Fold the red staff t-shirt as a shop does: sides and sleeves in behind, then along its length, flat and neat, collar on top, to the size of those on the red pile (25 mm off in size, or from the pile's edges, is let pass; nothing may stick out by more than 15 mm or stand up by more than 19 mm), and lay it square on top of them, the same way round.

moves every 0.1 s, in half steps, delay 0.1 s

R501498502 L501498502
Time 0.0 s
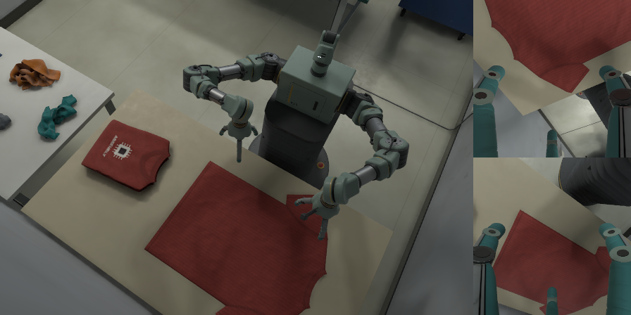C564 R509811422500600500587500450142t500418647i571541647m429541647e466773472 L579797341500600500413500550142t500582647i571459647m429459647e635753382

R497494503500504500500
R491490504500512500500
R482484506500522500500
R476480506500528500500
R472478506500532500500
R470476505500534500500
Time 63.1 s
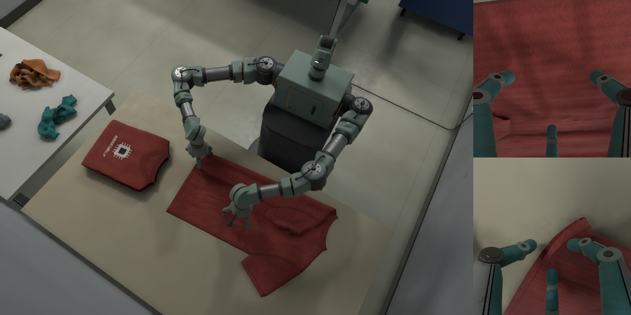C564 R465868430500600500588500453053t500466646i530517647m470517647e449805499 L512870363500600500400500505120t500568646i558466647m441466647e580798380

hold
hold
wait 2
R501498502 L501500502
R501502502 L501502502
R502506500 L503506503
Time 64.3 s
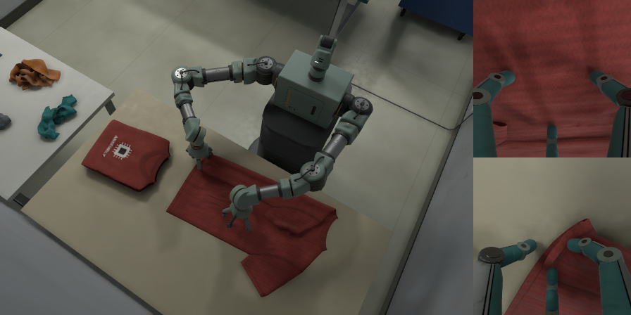C564 R465871430500600500588500453053t500466646i530517647m470517647e449807499 L512872363500600500400500505120t500568646i558466647m441466647e580801380

R502502500 L504502501
L504502501
R502500500
hold
hold
R504498501
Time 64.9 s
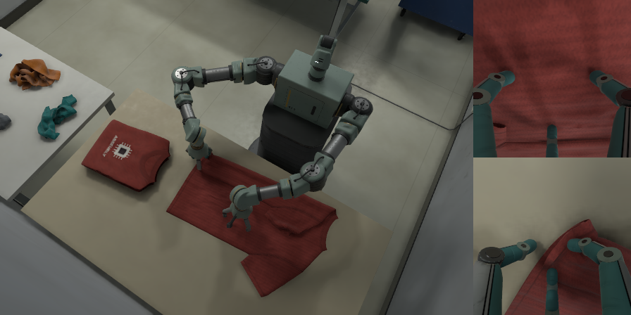C564 R465871430500600500588500453053t500466646i530517647m470517647e449807499 L512873363500600500400500505120t500568646i559466647m441466647e580801380

R504500501 L504500501
hold
R502500500
R503500505 L503500503
R503500511 L503500505
R504498519500502500500 L505500505500502500500t500499501
R505498524i500501500 L504500507
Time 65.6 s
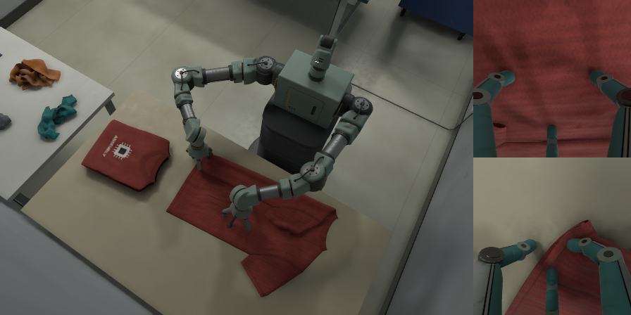C564 R465872431500600500588500453053t500466646i530517646m470517647e449807500 L512873363500600500400500505120t500568646i559466646m441466647e580801380

R505500524 L504500507m500501500
R505500524 L504500507500502502500
R503500523500502500500m501499500 L506500508
R503500523 L506500508
R503500523 L506500508500502500500
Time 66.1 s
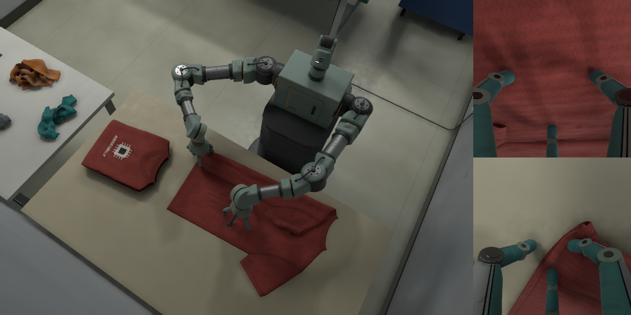C564 R465872436500600499588499452054t500466646i529518646m469518647e449807504 L513873364500600500400500506119t500568647i559466646m441467646e581801380

R505500524m502498500 L504500507
R505500524502502500500i501499501 L504500507t500499499m500499500
R505500524 L504500507
R505500522m503497499 L505502505500502500500
R507500522502502500500 L505500505
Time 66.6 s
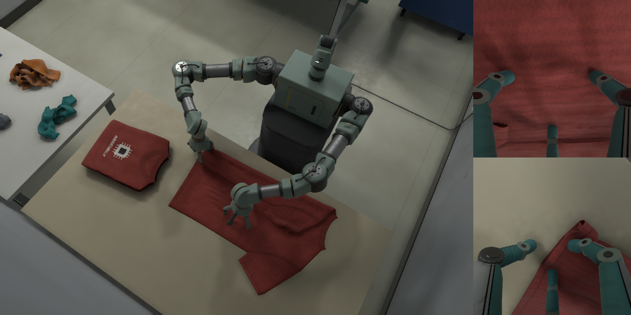C564 R466872440500600499587499451054t500466646i529518647m469519647e449807509 L513873365500600500400500507119t500567646i559466646m441467646e581801379

R509500521i502499500 L505500505
R512500519500502500500m503497500 L506500508t500501501
R512500519 L507500506500502500500i500500501m501499501
R512500519500502502500 L507500506
R512500519 L505500505
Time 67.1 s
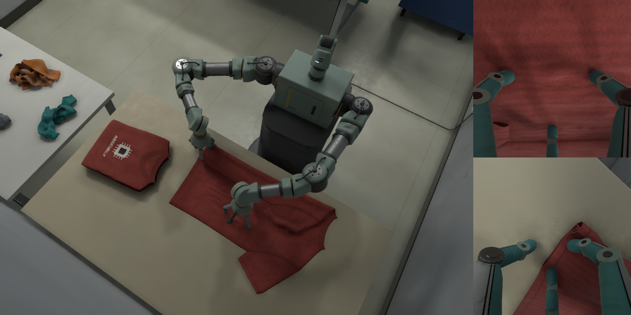C564 R467872445500600499587499450052t500466646i529517647m470517647e449807514 L513873366500600500400500509120t500568647i559466647m441466647e582800379

R512500519502502500500i503499500 L505502505m501498500
R512500519 L505502505500502500500t500500499
R514500520 L507500506i499499500
R514500520i503500500 L507500506
R514500520500502500500 L507502506
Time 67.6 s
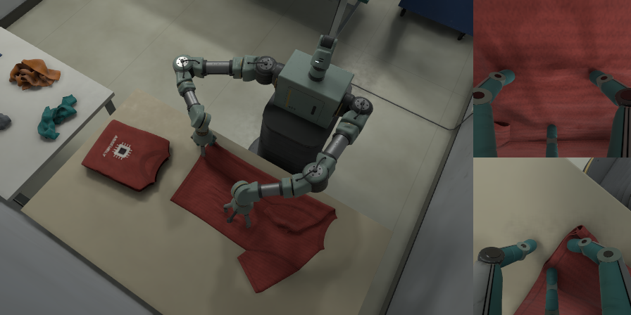C564 R469872449500600499586500449052t500466646i530517646m471516647e449807516 L513873367500600500400500510120t500568646i560466647m441466647e582800379

R511500515 L505502505i499499499
hold
Ri502500501m501500500
Lm500500499
L504500501t500500501
Li500498500
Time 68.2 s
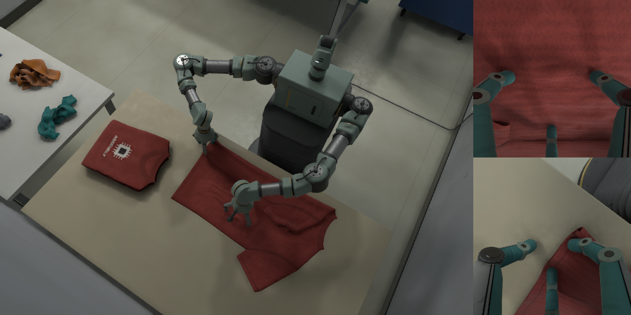C564 R471872451500600499585499448052t500466646i530517646m471517647e449807518 L514873368500600500400500510119t500568646i559466646m441465646e582800379

Lm500501500
R500486502 L505486503
R496468501502500500500 L506464508500502500500
R493452496m500500499 L509448514m500500501
R492448492501498502500t500498500i501501500m498501500 L509444521i500501501
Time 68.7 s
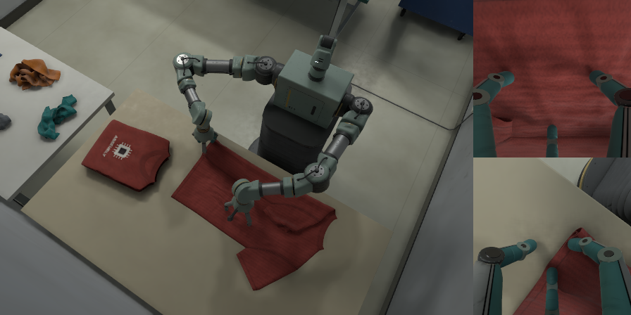C564 R470870451500600500585500448053t500466646i532517647m471517647e449807519 L514870369500600500401500510120t500568647i558465646m441466646e583799378

R490458483t500490500i507505500m490506500 L514456528
R487470476t500482500i514509499m483510500 L514470534i500501500
R480480462t500476500i520512499m478513500 L517482547
R475486451t500478500i519512500m480512500 L520486560
R468488437i513508500 L525486576500498502500
